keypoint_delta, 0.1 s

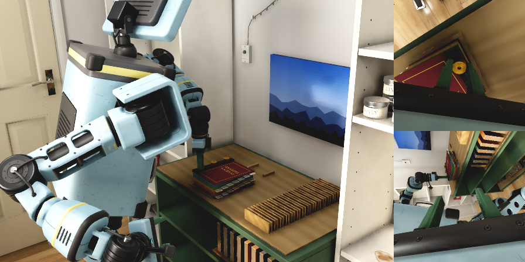R -116 640 978, 36 32 88, 15 91 -39, 60. L -14 724 1586, 0 100 0, 12 0 99, 24. Base. Camera 817, -1 34 94, 100 4 0

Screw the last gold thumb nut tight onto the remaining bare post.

R500500500 L500499500508500472496500526 B500500500
